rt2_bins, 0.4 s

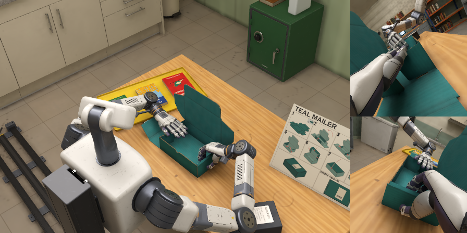R 501 -1 53, -29 32 -90, 7 95 31, 33, tips 15 23 124, 21 71 125, 4 72 125, -12 72 122, -28 102 103. L 531 241 9, -13 -53 -84, 6 84 -54, 29, tips 51 -105 74, 27 -145 95, 4 -154 102, -17 -145 97, -40 -123 85. Base. Camera -428 -854 1500, 49 54 -68, 70 -71 -6

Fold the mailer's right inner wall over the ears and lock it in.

0 128 128 126 127 128 128 178 128 130 128 128 128 128 128 130 128 128 130 128 128 116 132 128 128 128 128 128 128 175 125 127 128 128 128 128 128 128 128 128 128 128 128 127 126 128 128 128
